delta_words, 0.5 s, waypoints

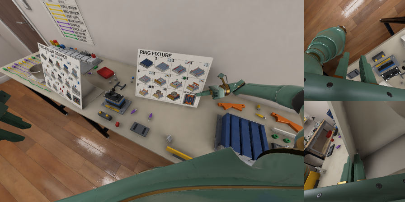R 286 470 411, -95 32 4, 21 50 84, 3. L -343 257 96, 0 100 -1, -22 1 98, 24. Base. Camera 553, 0 80 61, 100 0 0

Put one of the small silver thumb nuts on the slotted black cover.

R left 28 near 23 cw 5 close 3 L right 0 B500500500
